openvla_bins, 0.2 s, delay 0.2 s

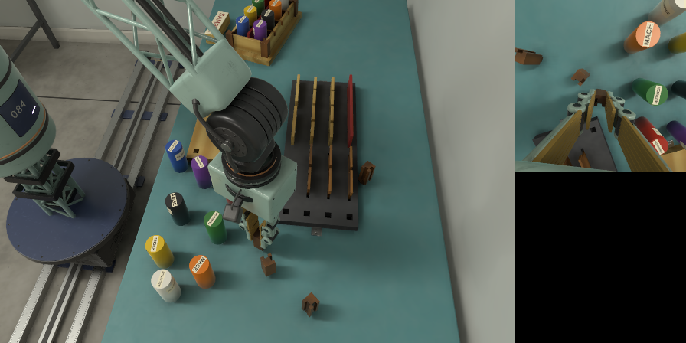R 5 126 796, 5 57 82, -83 -43 36, 21. Camera 775, -5 -57 -82

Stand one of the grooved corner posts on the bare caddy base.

124 109 109 128 127 127 15
